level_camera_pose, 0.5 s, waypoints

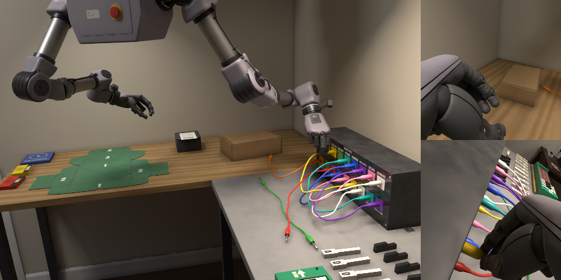R 377 458 1289, 7 100 0, 5 0 -100, 0, tips 13 38 124, 21 54 126, 5 52 126, -12 43 56, -28 40 51. L -283 344 1553, 63 75 -20, -51 21 -84, 22, tips 15 -28 124, 22 -65 125, 5 -66 125, -11 -40 66, -27 -38 59. Base. Camera 596, -2 29 96, 100 6 0
R594615572507600500505500400000t500500500i500500500m500500500r500500500l500500500 L429586638563575480449521416022t500500500i500500500m500500500r500500500l500500500 B500500500

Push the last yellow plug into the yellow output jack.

R594615572509600501506501400025t502488500i501513499m500515499r500498510l501498507 L430586638563575480449521417022t500500501m500499499
